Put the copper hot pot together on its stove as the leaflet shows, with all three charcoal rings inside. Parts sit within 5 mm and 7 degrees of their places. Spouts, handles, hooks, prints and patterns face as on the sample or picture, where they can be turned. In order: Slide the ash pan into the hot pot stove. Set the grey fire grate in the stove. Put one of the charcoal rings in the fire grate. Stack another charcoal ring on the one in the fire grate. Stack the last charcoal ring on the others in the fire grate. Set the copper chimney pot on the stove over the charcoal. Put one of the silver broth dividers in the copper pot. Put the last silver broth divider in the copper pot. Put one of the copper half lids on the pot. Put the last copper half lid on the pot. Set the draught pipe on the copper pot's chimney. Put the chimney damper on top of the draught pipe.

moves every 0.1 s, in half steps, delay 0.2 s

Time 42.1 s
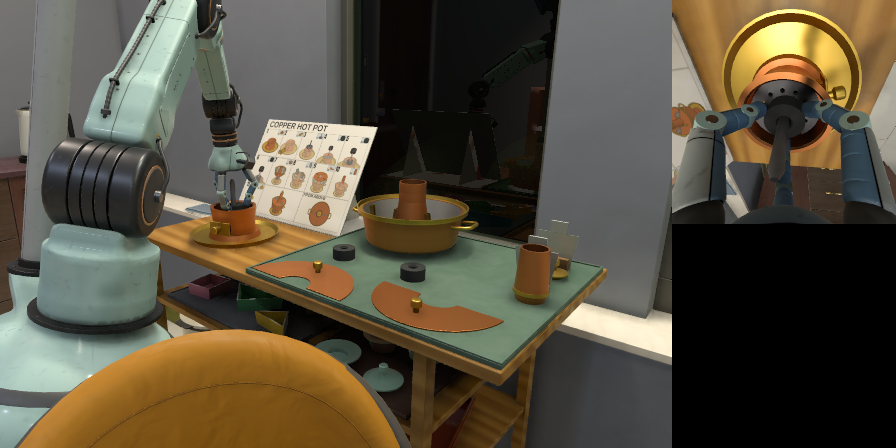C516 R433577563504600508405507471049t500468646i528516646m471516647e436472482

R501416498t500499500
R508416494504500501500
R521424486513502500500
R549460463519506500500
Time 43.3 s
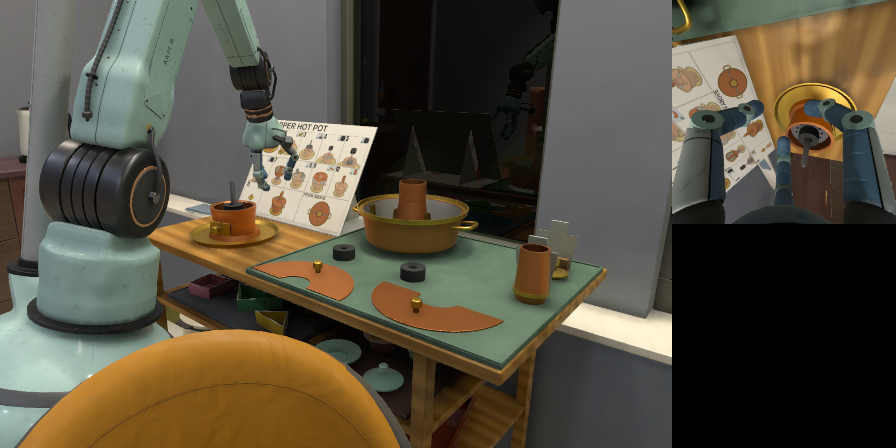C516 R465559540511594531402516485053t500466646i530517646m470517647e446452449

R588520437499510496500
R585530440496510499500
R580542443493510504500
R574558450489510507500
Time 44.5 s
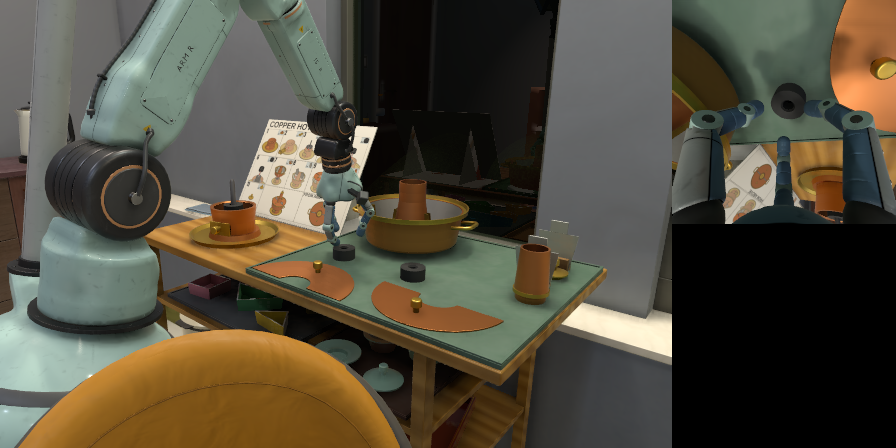C516 R502582515509597522400509501053t500466646i530517646m470517647e461459452

R500518500
R500532500m497502500
R500538500
R500534500t500499500
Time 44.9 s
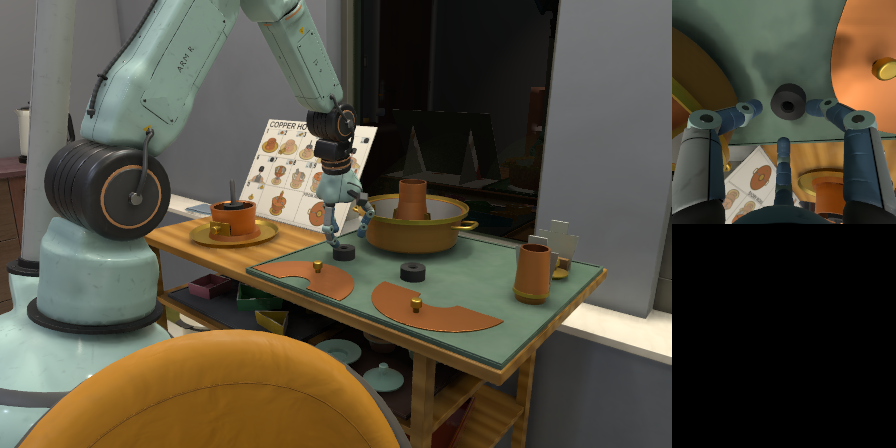C516 R502585515509597522400509501059t500462646i533519646m467518647e462461454

R499520498
R500506500
hold
R500500500
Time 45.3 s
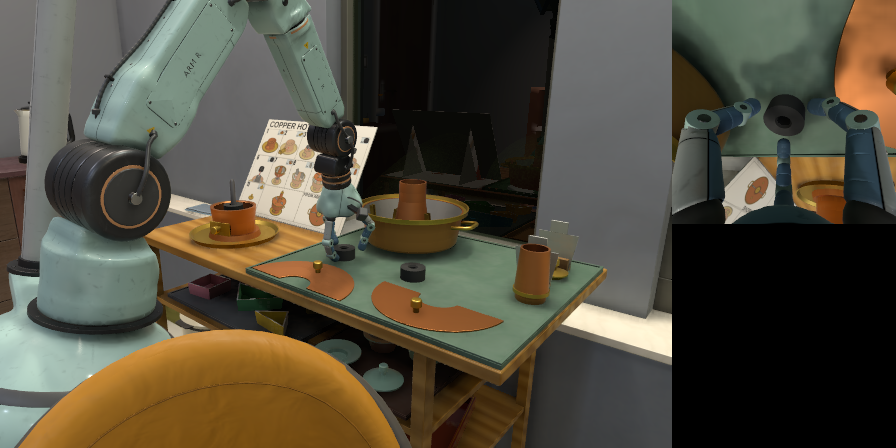C516 R502591515509597522400509501061t500461646i533519646m466519647e464463456

Rt500505500i496498500m505498500
hold
Rt500505500m505498500
Rt500505500i496498500m504497500
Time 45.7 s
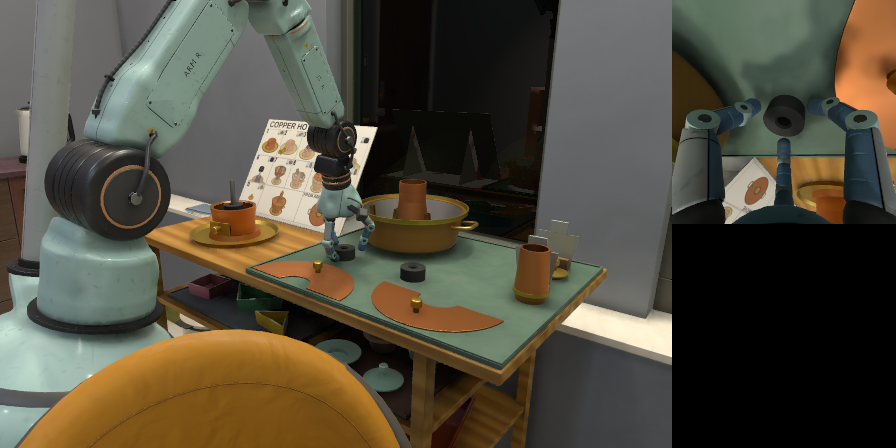C516 R502591515509597522400509501055t500465646i531518646m469518647e464463456

Rt500505500i497498500m504497500
Rt500505500i497498500m504497500
Rt500501500i501500500m501500500
Rt500503499i496497499m505497498
Rt500507497i491495497m509494496
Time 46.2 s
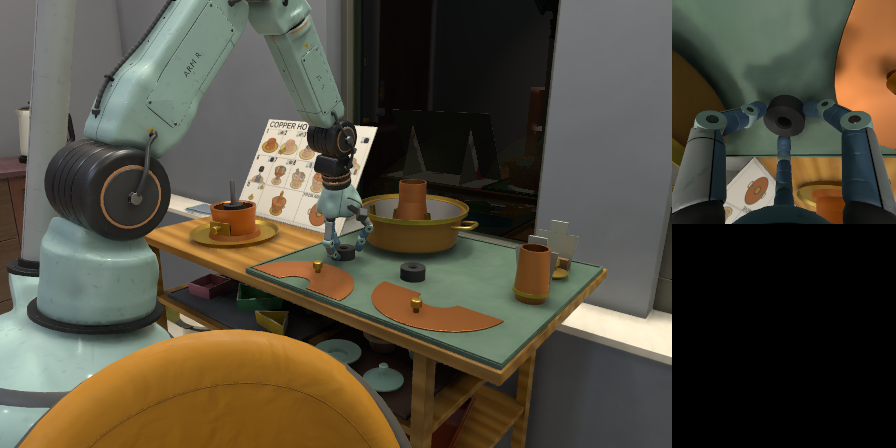C516 R502591515509597522400509501047t500469647i528517646m473516647e464463456

Rt500509497i488493496m511493495
R500496500
R495480503m510494497
R489460509
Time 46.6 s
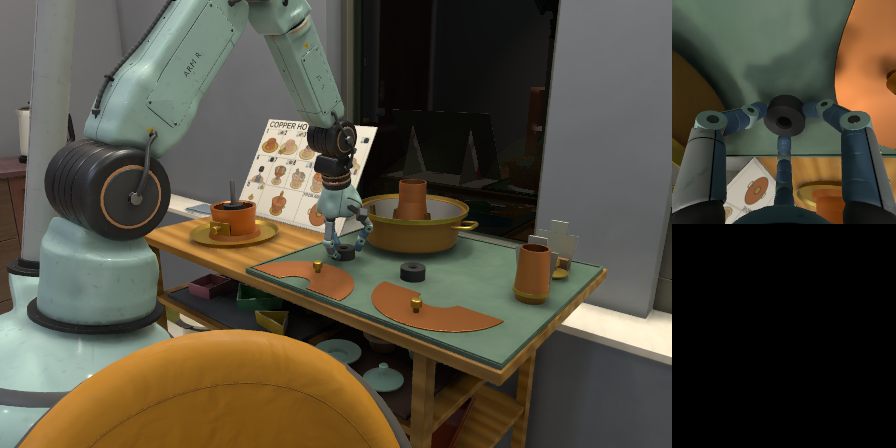C516 R502591515509597522400509501045t500470646i527516646m475515646e464463456

R467450525
R443448541500498500500
R427448553
R424450556500498500500
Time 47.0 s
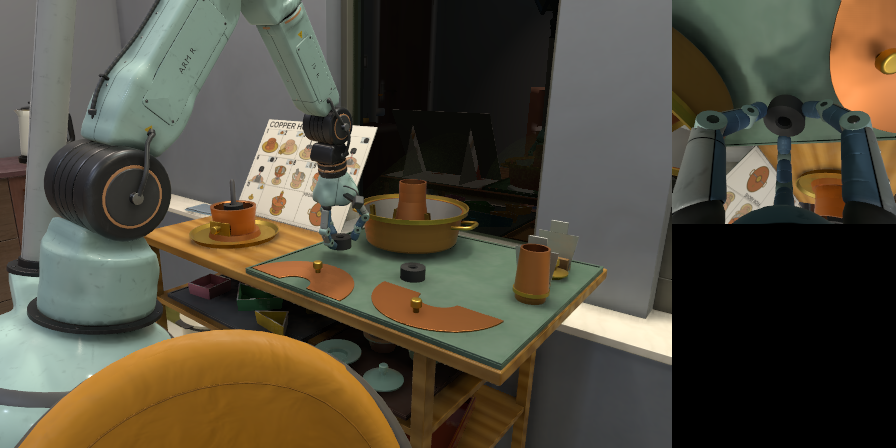C516 R497582518509597522400509501045t500470646i527516646m475515646e458459453

R424450558500498500500
R424452556502496501500
R422450558
R422452556
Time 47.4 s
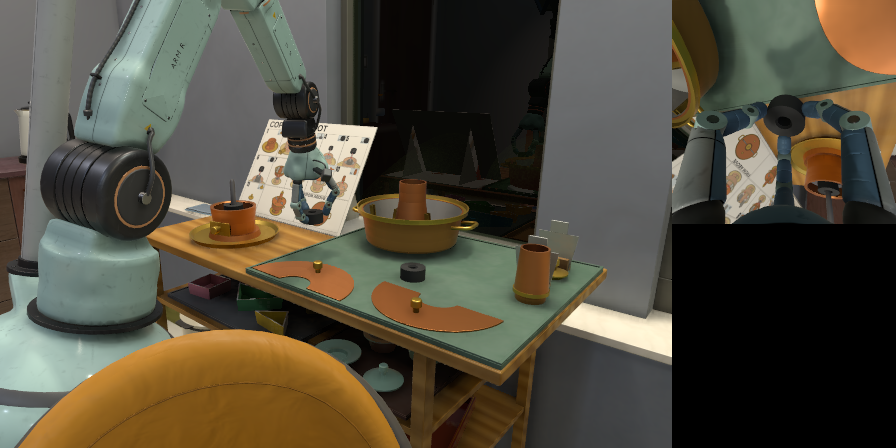C516 R480571531510597522401510499045t500470646i527516646m475515646e450456453

R422452558499498502500
R422452558499496502500
R424452556
R424452556502498501500
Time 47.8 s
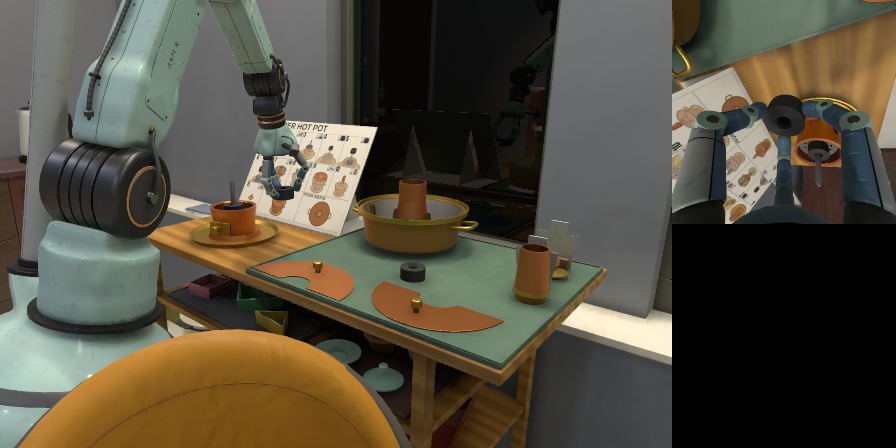C516 R462560543509597522401510497045t500470646i527516646m475515646e445455456

R422450556
R424456556500496500500
R424468556
R427488553
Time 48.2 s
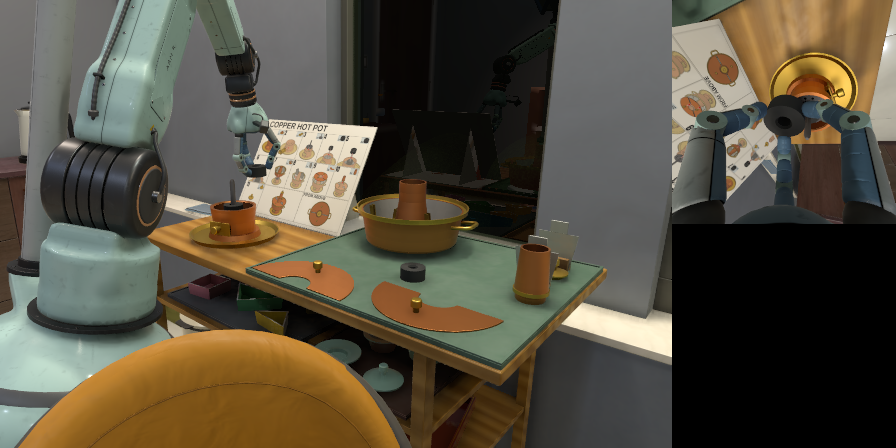C516 R445549555509597523401510496045t500470646i527516646m475515646e439457461

R446514538
R468532522502498501500
R486526510
hold
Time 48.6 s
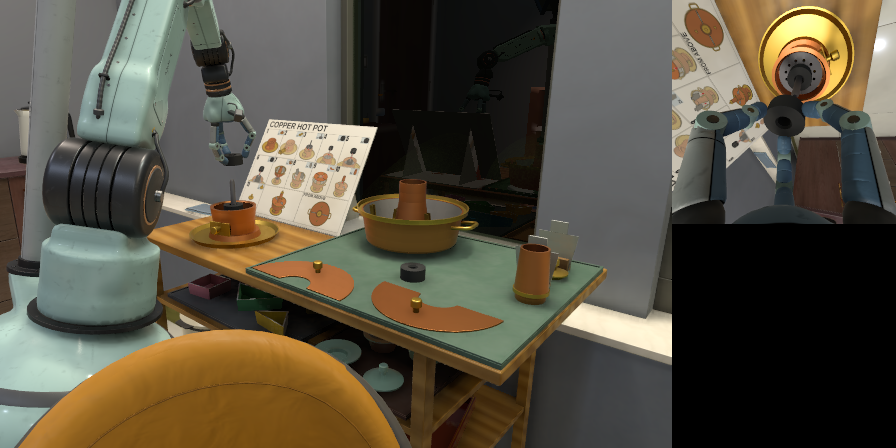C516 R432549565508597522401510494045t500470646i527516646m475515646e435462469

hold
Rm509493496
R501500498
R505508491499500502500
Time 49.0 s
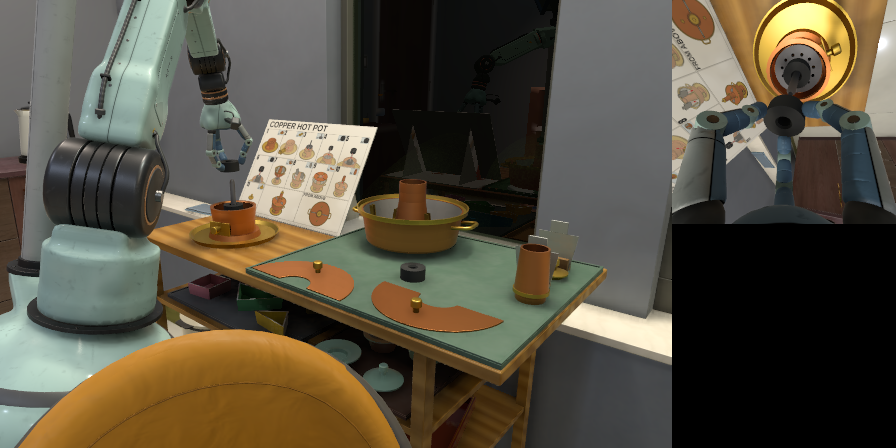C516 R431551565508597523401510494045t500470646i527516646m475515646e435462470

R509516486498500501500
R508520488
R505522491
R502522494499500502500
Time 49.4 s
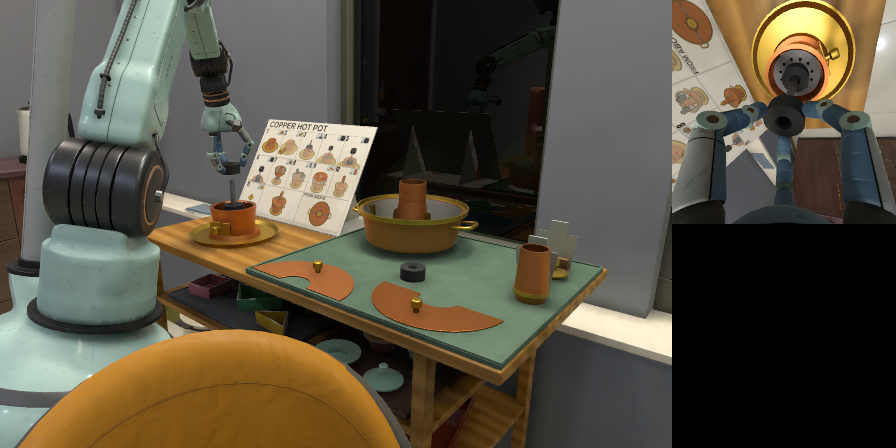C516 R432553563507597522401509494045t500470646i527516646m474515646e435462469

R501522498
R500530500
R500540500
R500546500
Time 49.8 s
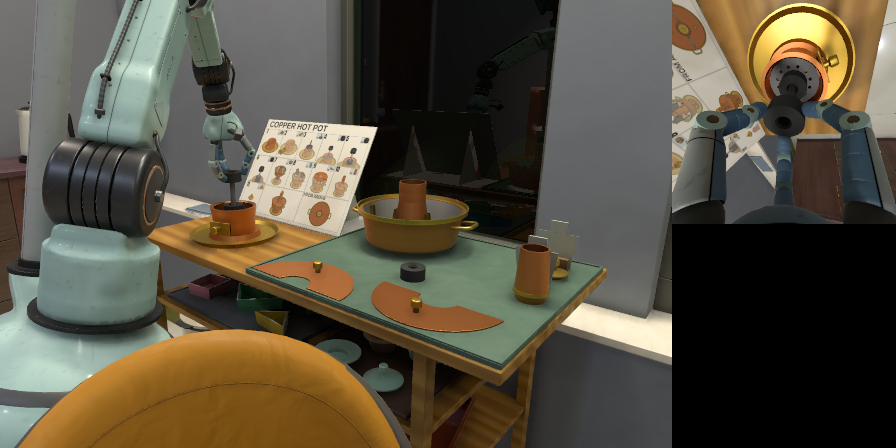C516 R432558563507597522401508494045t500470646i527516646m474515646e436463471

R498548499
R499544498
R498532499
R500518500
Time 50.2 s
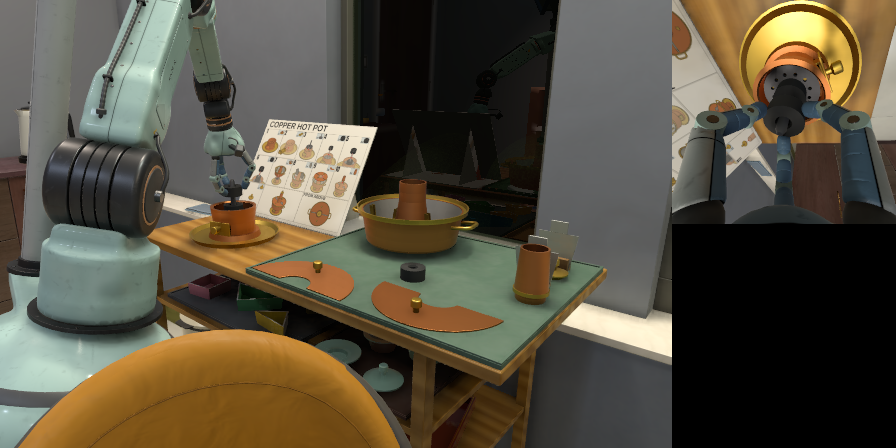C516 R432569563507597522401508494045t500470646i527516646m474514646e436466474

hold
hold
R500502500t500506498i492495498m507496498
Rt500502499i497498499m502499499
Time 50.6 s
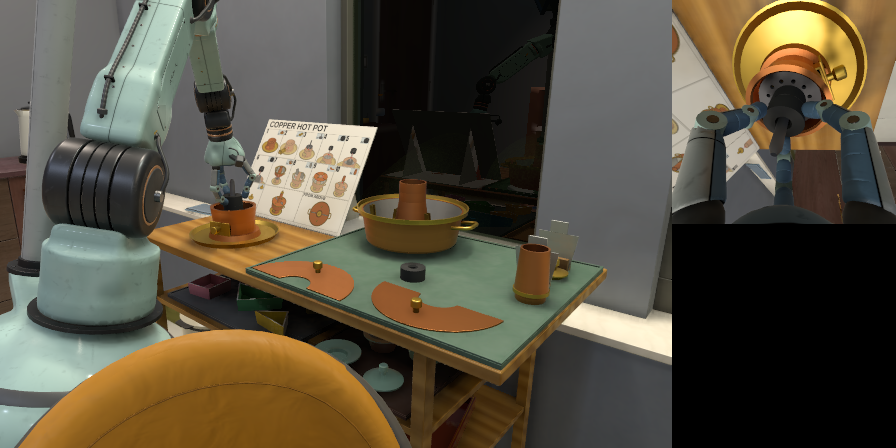C516 R432572563507597522401508494045t500470646i527516646m474514646e436466475

Rt500499500i501501500m499500500
R500496500t500497500i503502500m497501500
R500478500t500495500i504503500m496502500
R500454500t500492500i506503500m494504500
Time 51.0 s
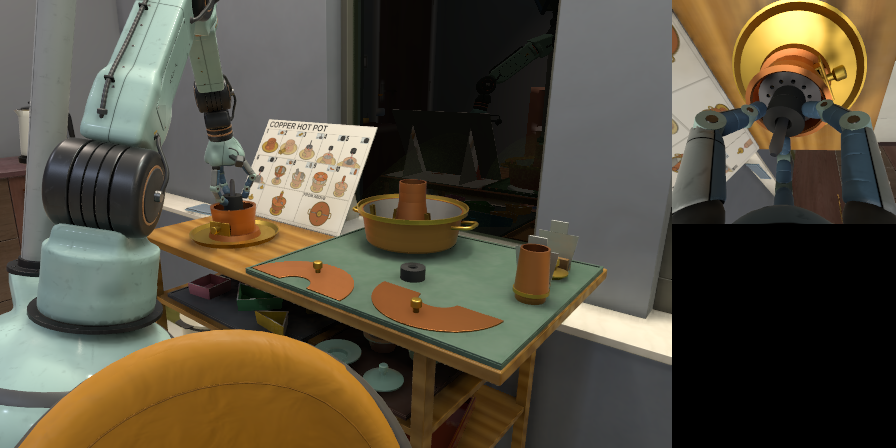C516 R432572563507597522401508494047t500468646i528517646m473515646e436466475

R500432500t500495500i504502500
R502422499
R522436484502500499500
R546460466
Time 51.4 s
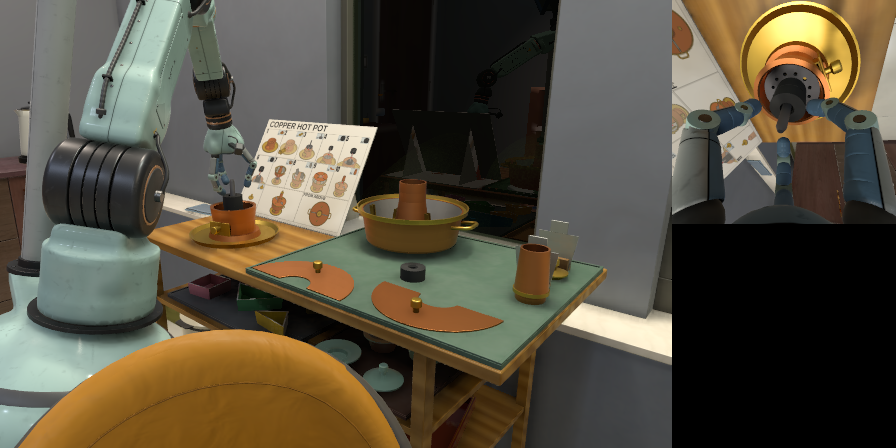C516 R432560562507597522401508494060t500461646i533519646m467519646e436462470

R568488448507502498500
R580512439509502497500
R583522434509502497500
R583524435510502495500
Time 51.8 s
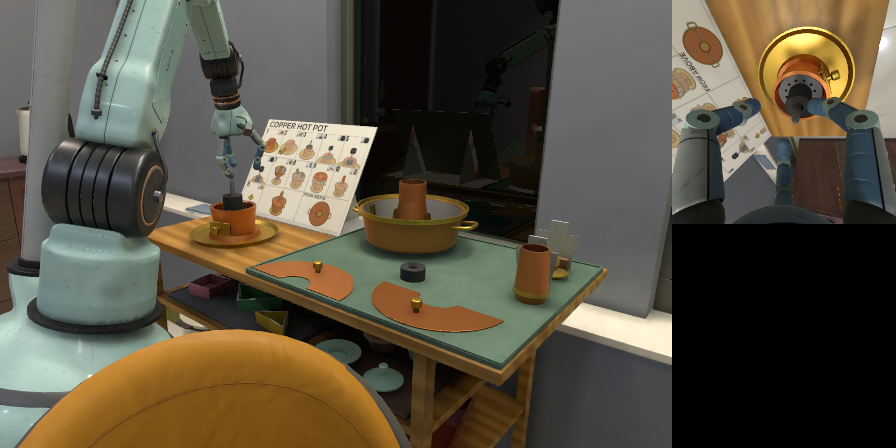C516 R444554554508596526401510495061t500462646i533520646m466519646e441456458

R583524435509502492500
R583522435506502494500
R585522436502504494500
R585524434500504494500
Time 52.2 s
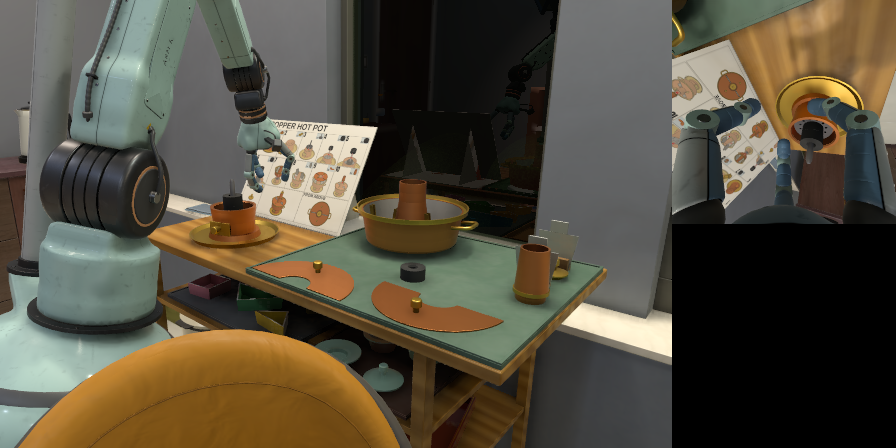C516 R462559540512594533401514497061t500462646i533520646m466519646e445452448

R585524434498502493500
R583522435496504493500
R585522436496504493500
R585524436495504494500
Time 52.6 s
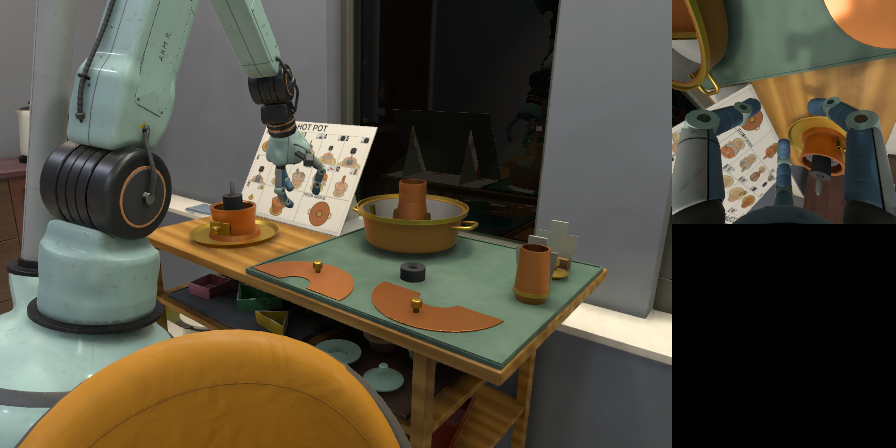C516 R481564526517593533402518499061t500462646i533520646m466519646e448451443

R585524434495504494500
R585524434494504494500
R586522437493504496500
R586522437490502499500
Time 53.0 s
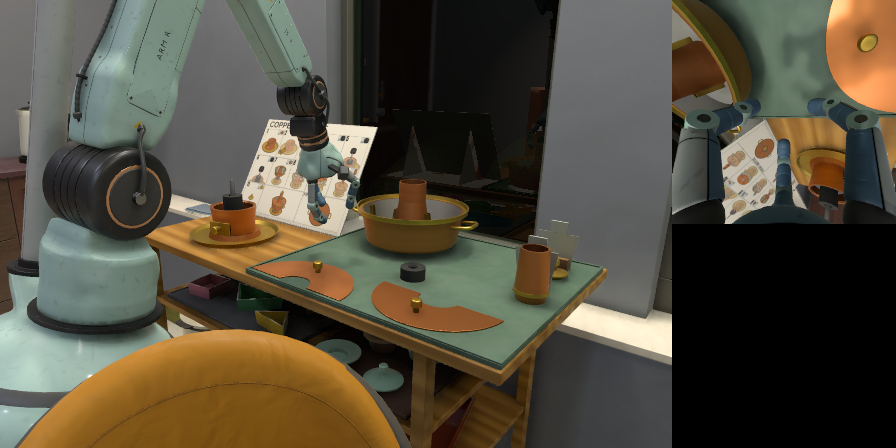C516 R500570512521593530402522501061t500462646i533520646m466519646e452452441

R587524435489502503500
R587524435490502505500
R585524436490502505500
R576524442492502506500
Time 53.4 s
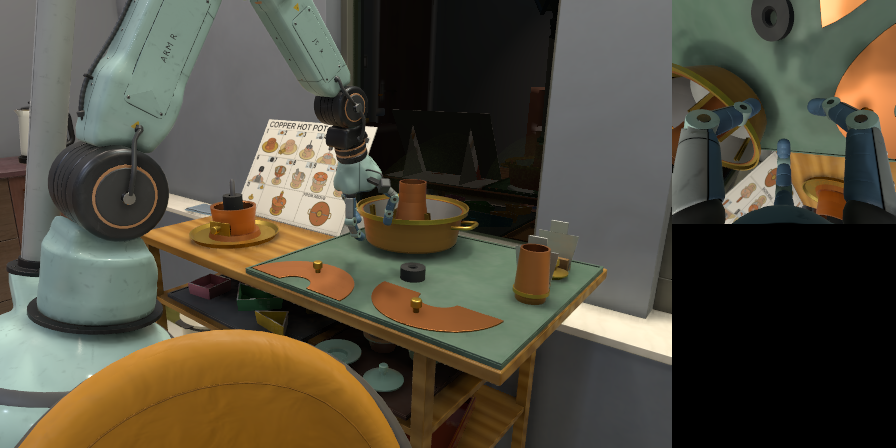C516 R519575498521595524402521501061t500462646i533520646m466519646e461455442

R558526455494502505500
R539528468495502503500
R519518485
hold
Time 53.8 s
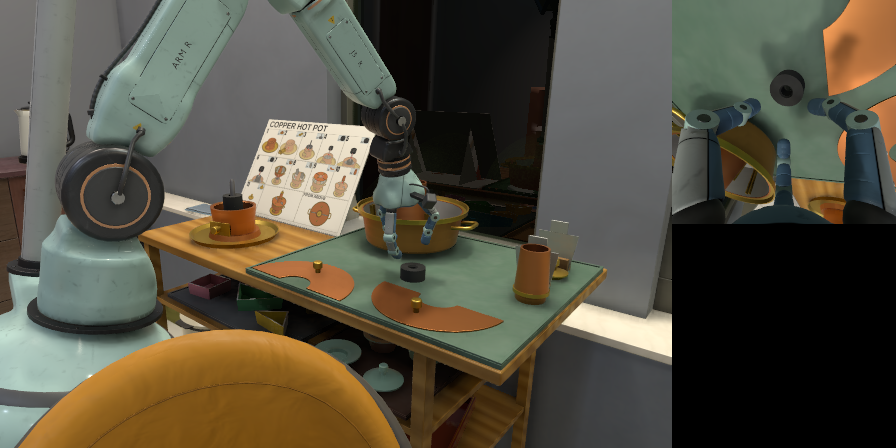C516 R534580486516597519401517501061t500462646i533520646m466519646e470461443

R500500500
hold
R499504502
R501518502
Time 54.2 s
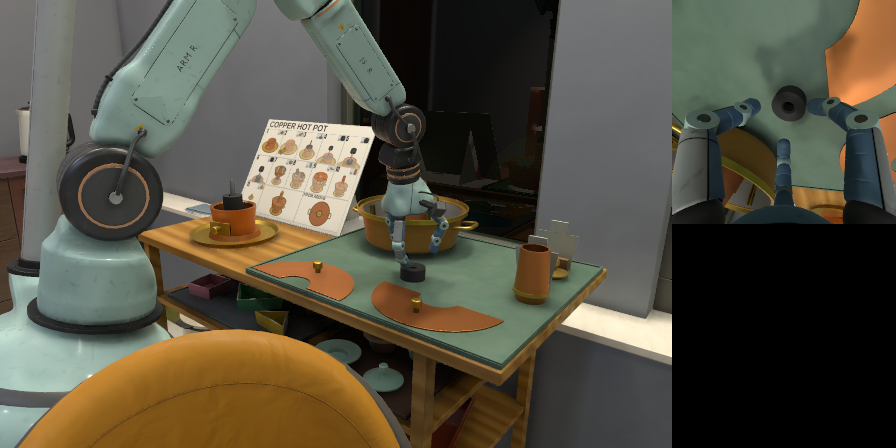C516 R535582485516597518401517501061t500462646i533520646m466519646e471461443

R502532501
R502538501
R500534500
R498522499
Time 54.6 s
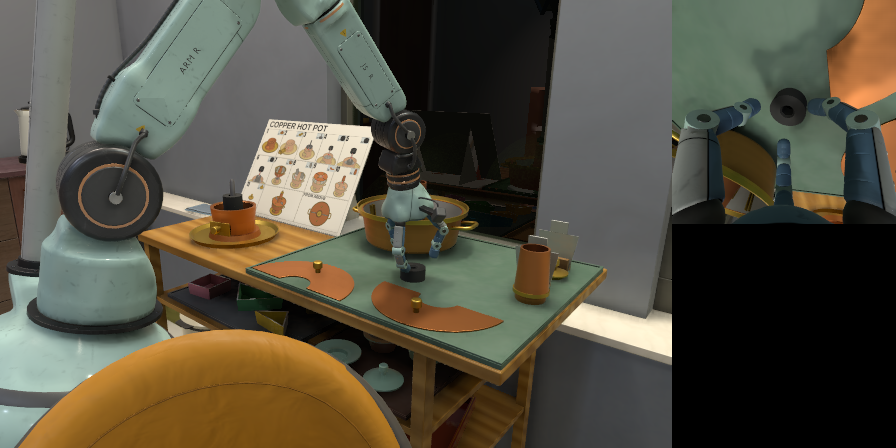C516 R535587485516597518401516501061t500462646i533520646m466519646e474464445

hold
hold
hold
Rt500504500i496498500m504498500
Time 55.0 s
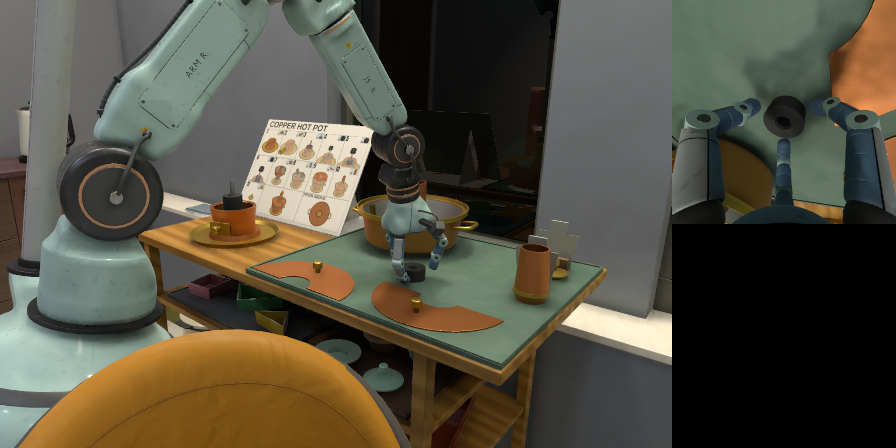C516 R535591485517597518401517501061t500462646i533520646m466519646e475465446

hold
Rt500504500m504498500
Rt500504500i497498500m504498500
Rt500504500i497498500m504498500
Rt500504500i497498500m504498500
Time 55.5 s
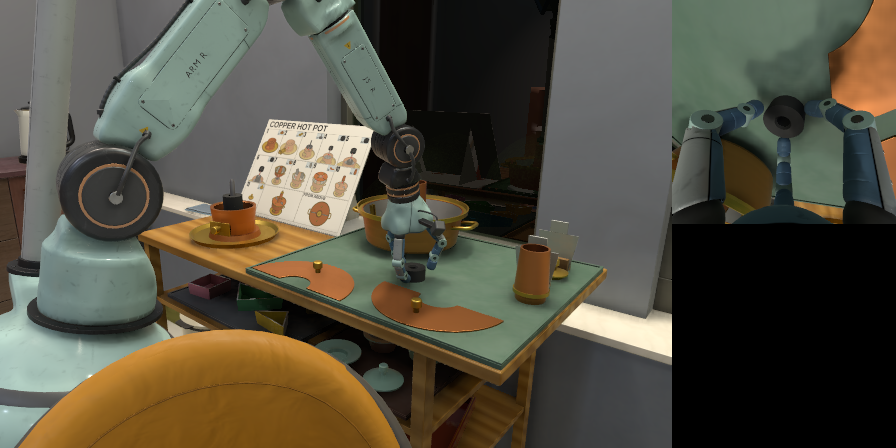C516 R535591485517597518401517501052t500466646i529517646m471517646e475465446

Rt500504500i497498500m504498500
Rt500499500i500500501m499500500
Rt500503499i497498499m504497499
Rt500506498i492495497m508495497
Rt500509497i489493496m512493496
hold
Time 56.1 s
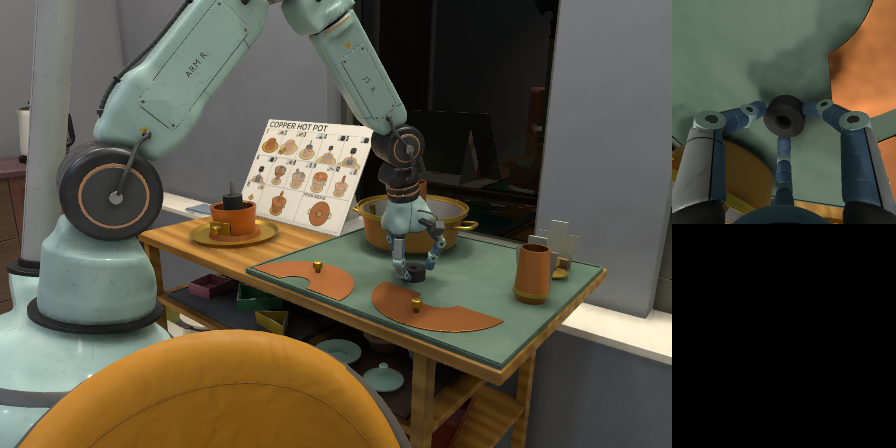C516 R535591485517597518401517501046t500469646i527516646m473516646e475465446

R498488501i490495497
R494468506500498500500
R475456520500496500500
R448456540500494500500
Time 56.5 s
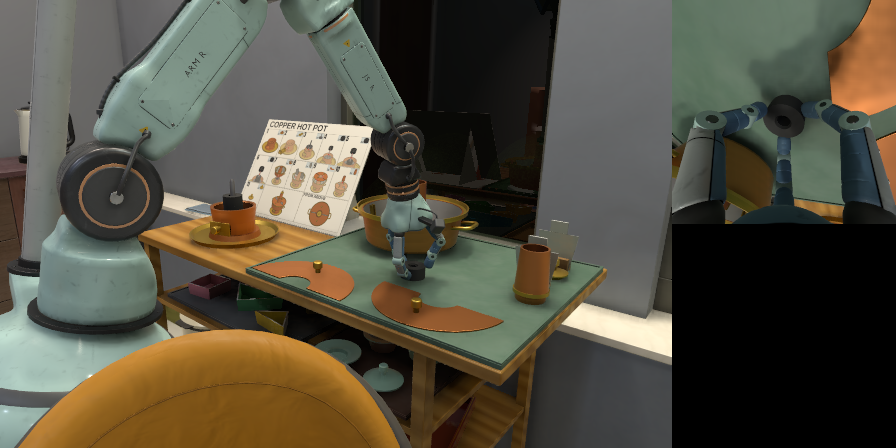C516 R534587486517597518401517501045t500470646i526515646m474515646e473463445

R428460557500492500500
R420462563499490502500
R415464564499490502500
R415464566500490500500
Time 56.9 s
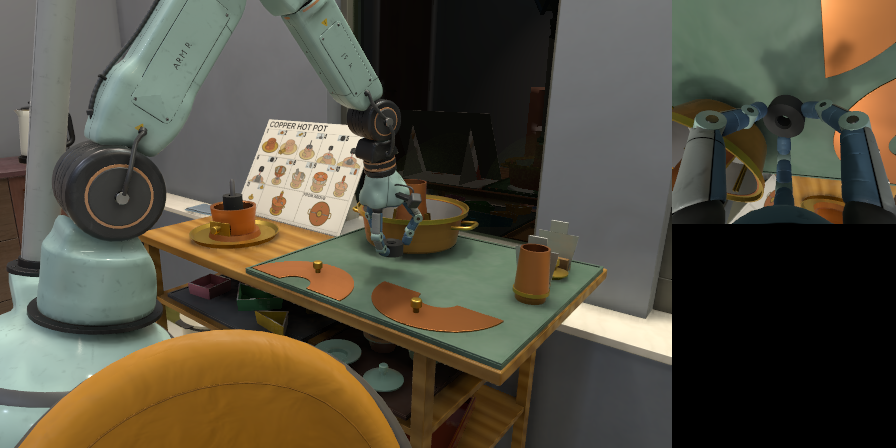C516 R520579497515597518402517495045t500470646i526515646m474515646e463458445

R415464566500490500500
R417464565501490502500
R417466565501490502500
R415464566501490502500
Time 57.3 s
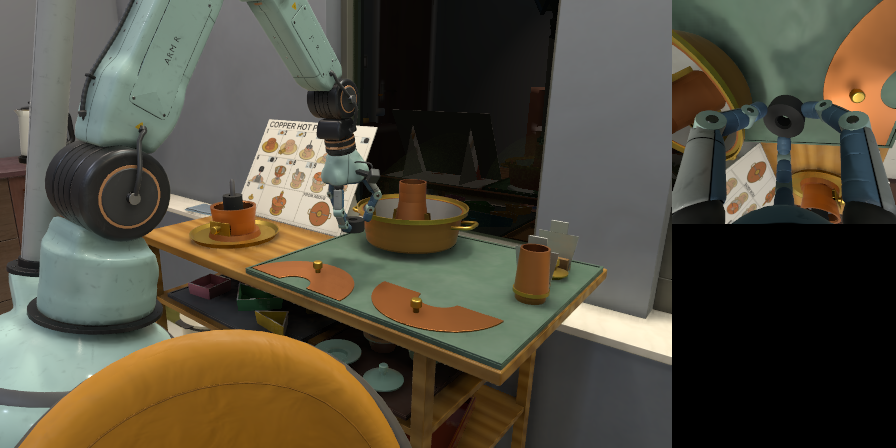C516 R502571511514597519402517488045t500470646i526515646m474515646e455454445

R415466566499490502500
R415464566500490500500
R417464565502490501500
R415464564501490502500
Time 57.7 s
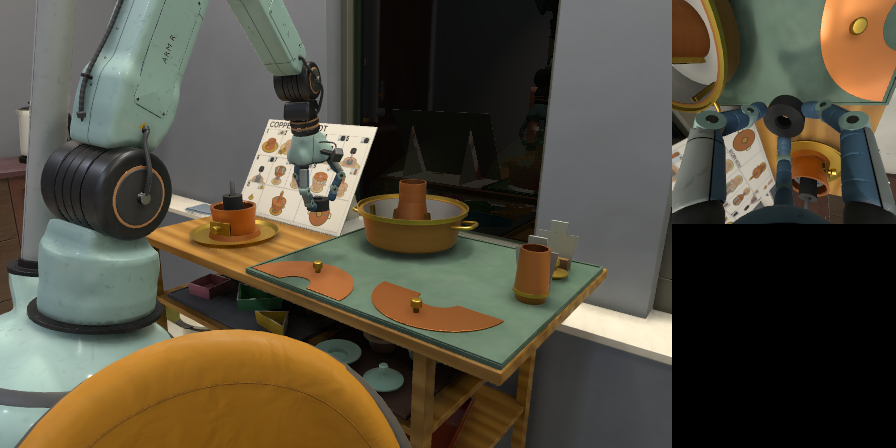C516 R483563525513597520403517481045t500470646i526515646m474515646e449453447

R417466565501490502500
R417466566502490501500
R415466566500490500500
R415466564499490502500
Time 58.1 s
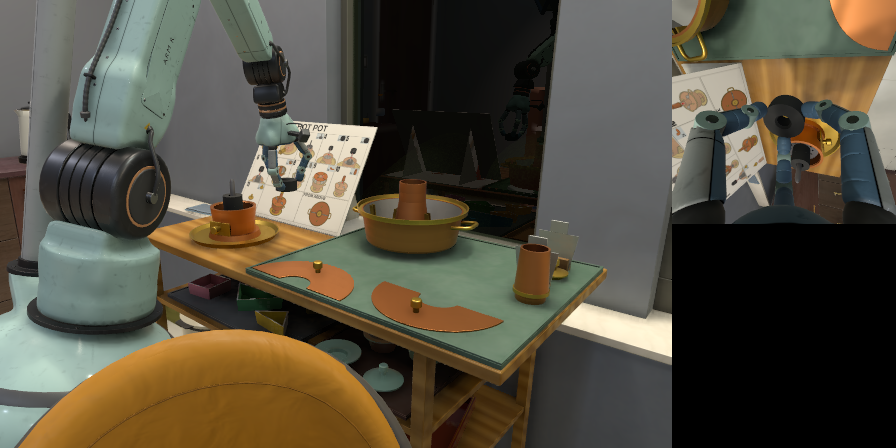C516 R464555539511597521405517474045t500470646i526515646m474515646e445453451

R415466564501490502500
R415466564502490501500
R418474563502492501500
R418488563502492501500
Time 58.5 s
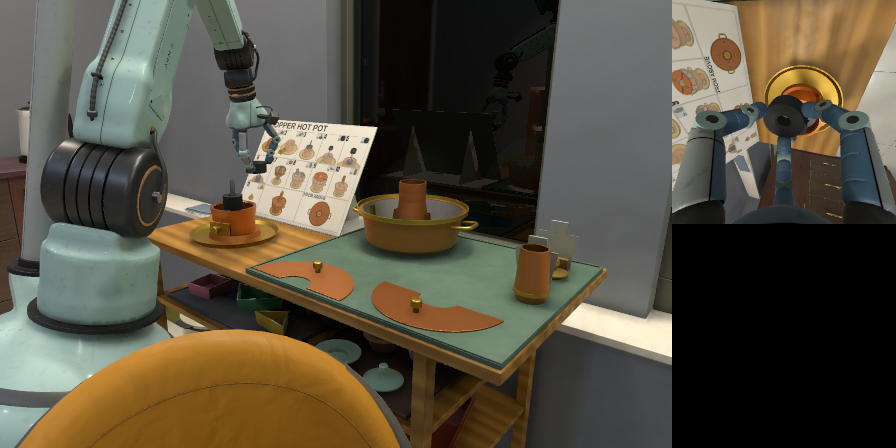C516 R446547553510597522407517467045t500470646i526515646m474515646e440456458

R432510552502492501500
R456532535502492501500
R478534516
R492518506
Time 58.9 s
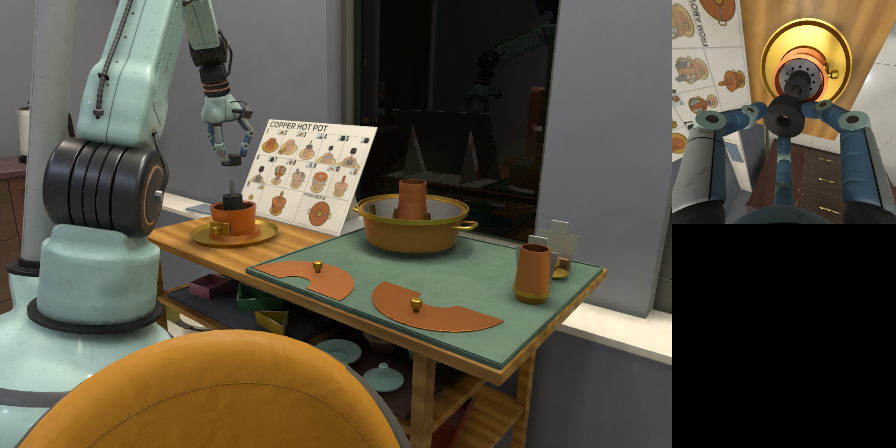C516 R431549564508597523409517462045t500470646i526515646m474515646e435461468

hold
hold
hold
R508508494
R516516490
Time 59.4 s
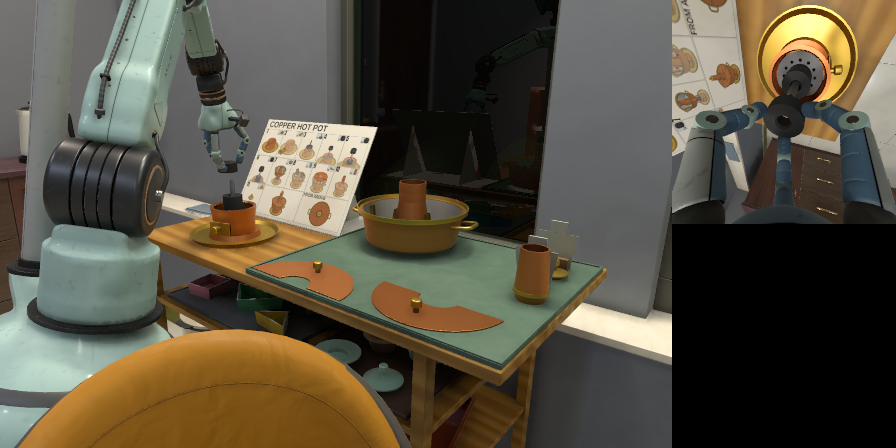C516 R430551564508597523409517461045t500470646i526515646m474515646e434462469

R514520490
R506520494
R501520498
R500522500
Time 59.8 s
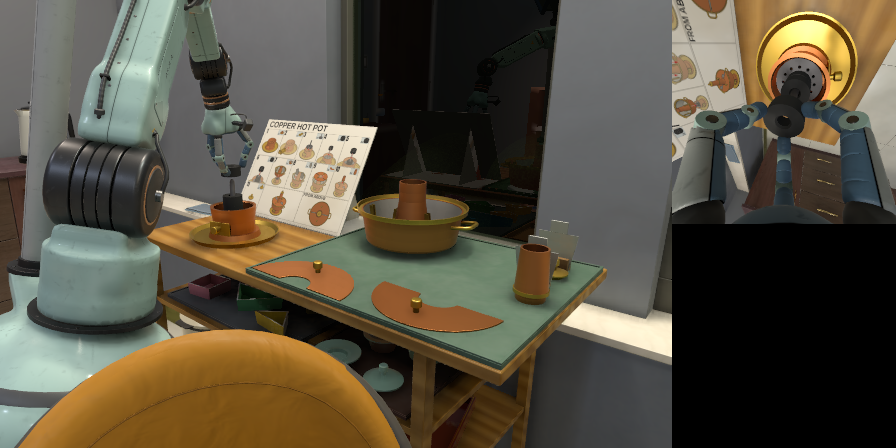C516 R432555563508597524409517461045t500470646i526515646m474515646e436461469

R500530500
R501538498
R501538498
R500530500
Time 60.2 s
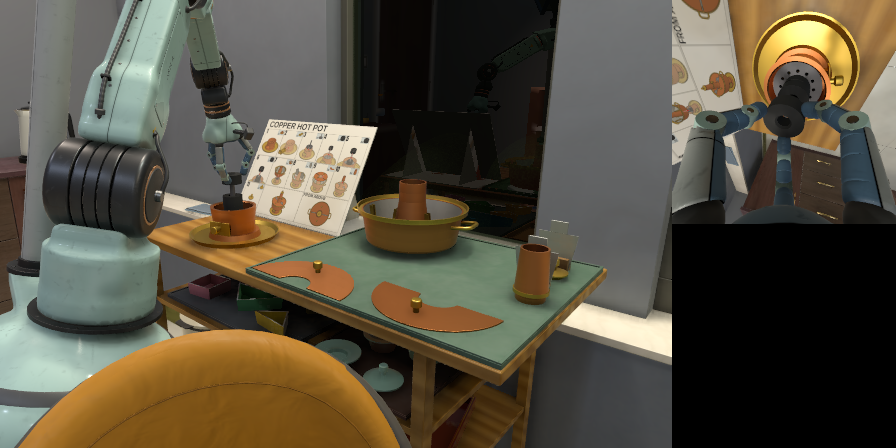C516 R432561563508597523409517461045t500470646i526515646m474515646e436463471

R500516500
hold
hold
hold
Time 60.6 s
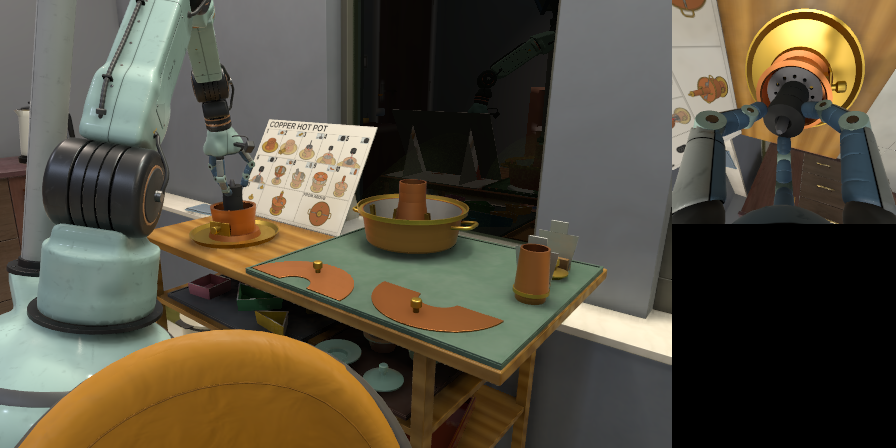C516 R432566563508597523409517461045t500470646i526515646m474515646e436464473

R500502500t500504499i495497498m505497498
Rt500499500i499500500m501500500
Rt500498500i502501500m498501500
R500496500t500496500i504502500m497502500
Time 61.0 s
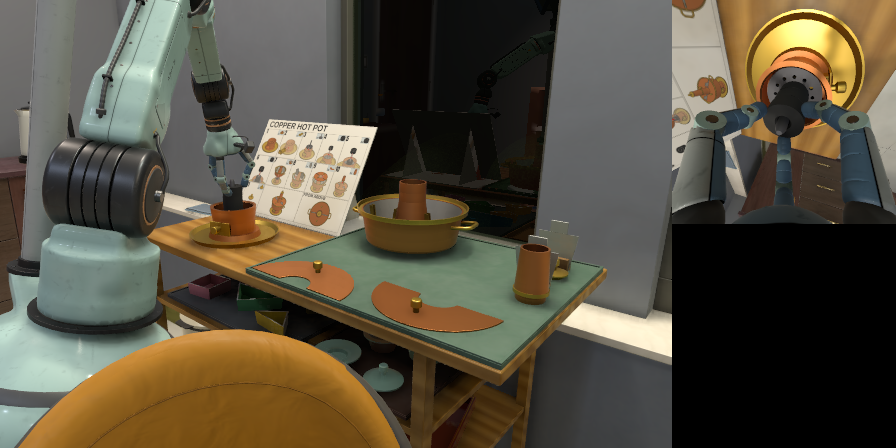C516 R432566563508597523409517461046t500469646i527515646m473516646e436464473

R500478500t500490500i510506500m490506500
R500456500t500484500i514508500m486508500
R504434499506500502500t500488500i511506500
R518428495512498502500t500493500m493504500
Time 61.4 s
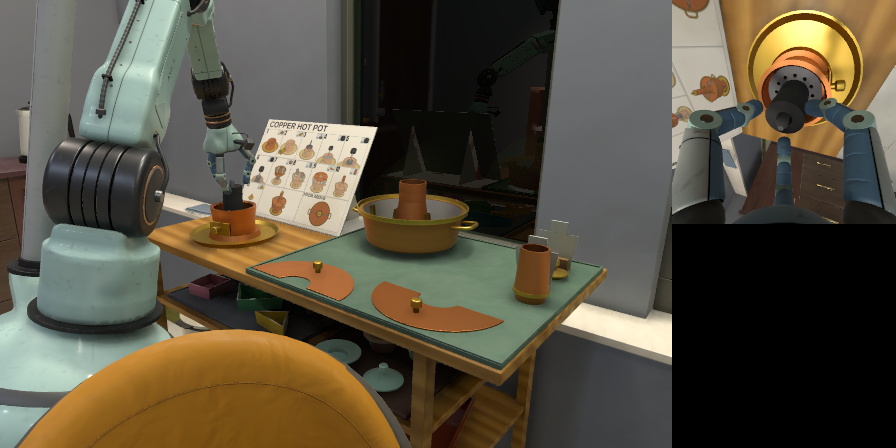C516 R432561563508597523409517461065t500459646i535520646m465520647e436463471

R553450485521498498500m498501500
R586478478528500496500
R602494475531500495500
R604498474528500490500
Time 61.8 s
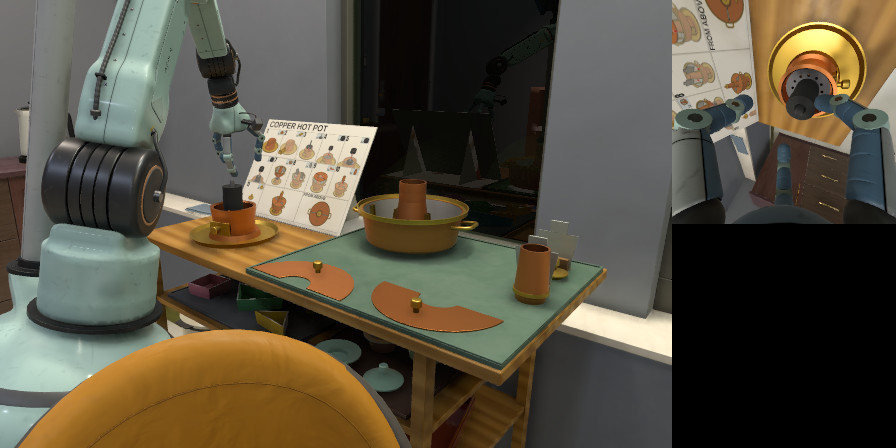C516 R443550560508592538410523464079t500452646i541524646m459524647e440456459

R602498475521502487500
R604496475512502487500
R603496477504502487500
R605498478500504487500
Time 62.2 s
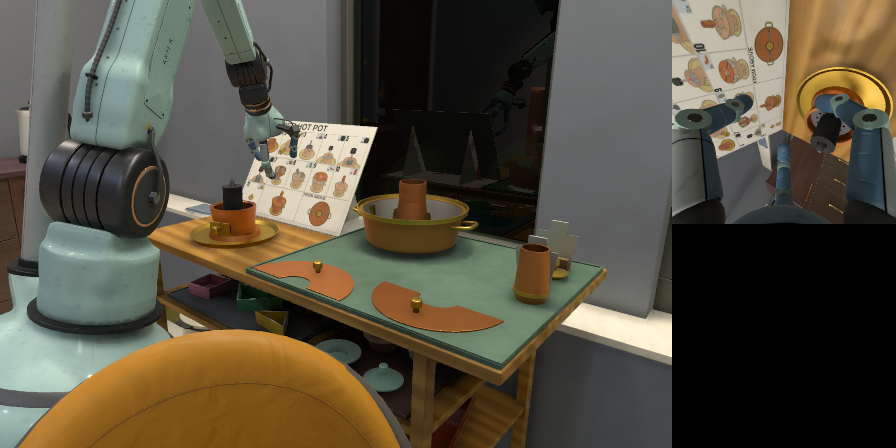C516 R466550555515584552412536469079t500452646i541524646m459524647e445453450

R603498477497504489500
R603496477495504488500
R605496478493504488500
R607498479493504489500
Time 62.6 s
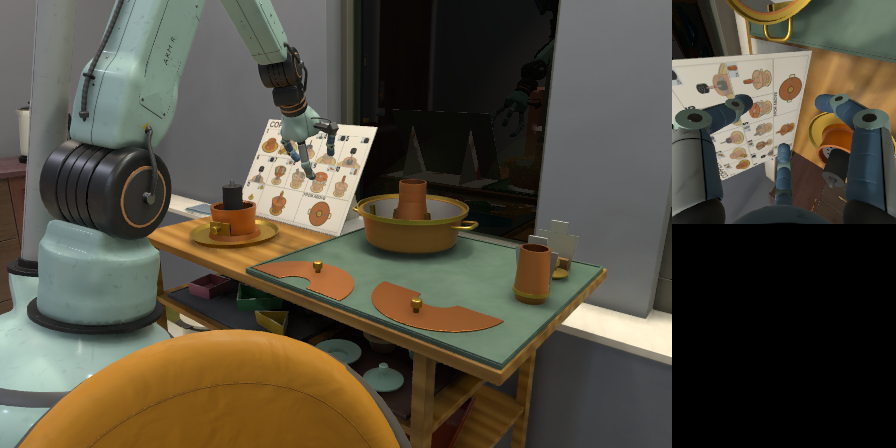C516 R489549550524583551415543470079t500452646i541524646m459524647e449453449

R605498478490504493500
R608496477486504498500
R605496478479502506500
R607496479475502513500
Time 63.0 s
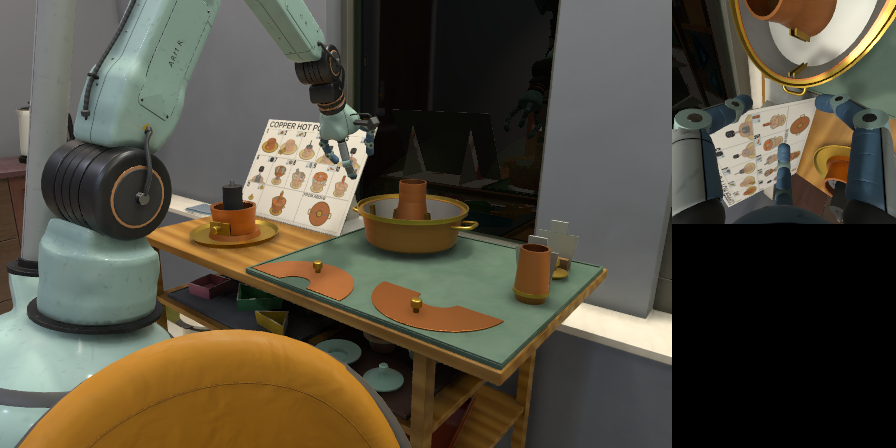C516 R513548545529585544416544469079t500452646i541524646m459524647e455457451

R606498480476500516500
R598500480478500518500
R574510483483500516500
R551518491488500511500
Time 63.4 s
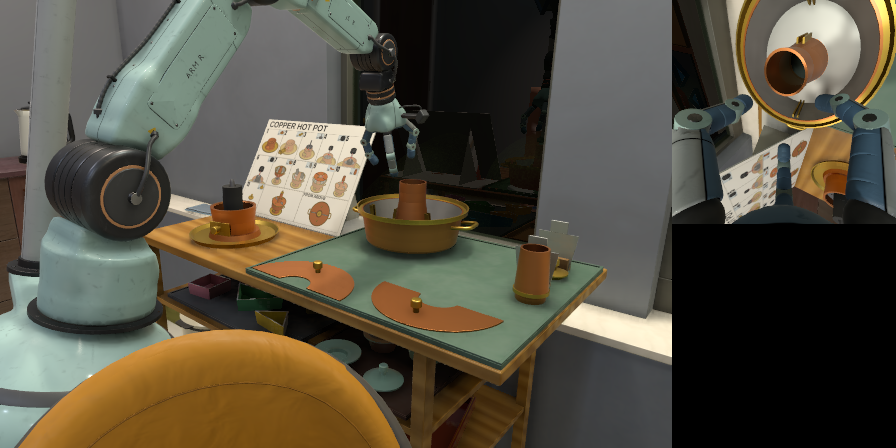C516 R535548540517595528412527462079t500452646i541524646m459524647e469468460

R525514495
hold
R500498500
hold
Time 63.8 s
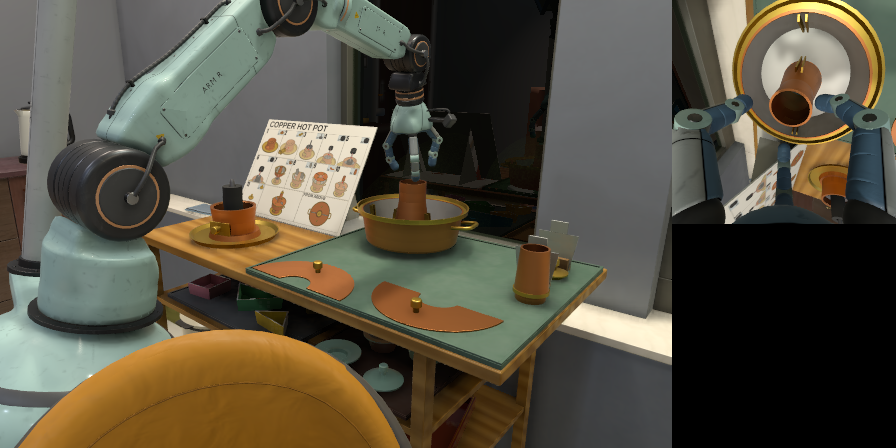C516 R542550539512597523411521460079t500452646i541524646m459524647e475475463

hold
R499520502
R498538501
R498546501
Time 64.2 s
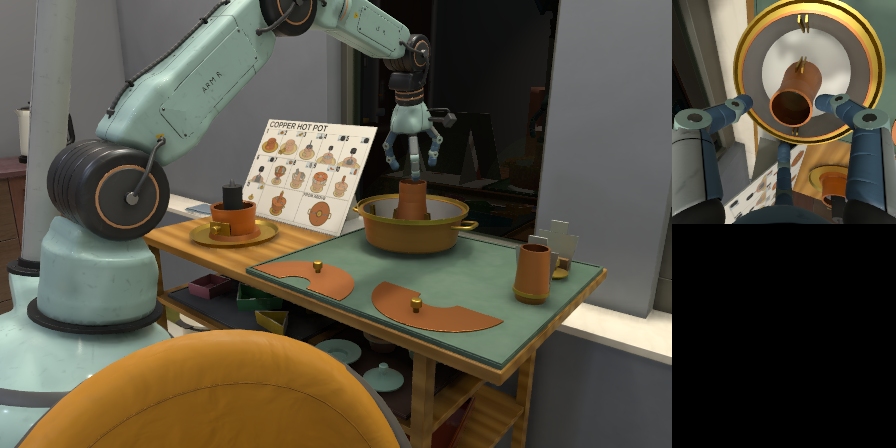C516 R542552539513597523411521460079t500452646i541524646m459524647e475475463

R499546502
R499540502
R500534500
R500520500
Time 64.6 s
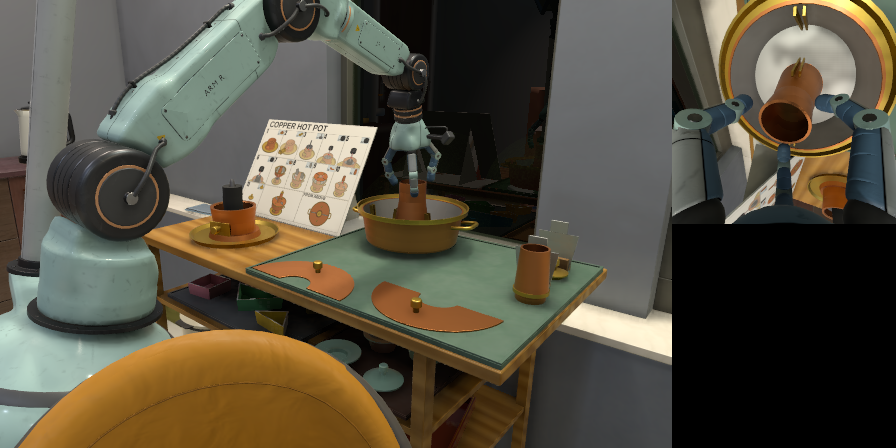C516 R541562539513597523411521460079t500452646i541524646m459524647e476478465

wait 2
Rt500505500i496498500m504498500
hold
Rt500505500i496498500m504497500
Rt500505500i496498500m504497500
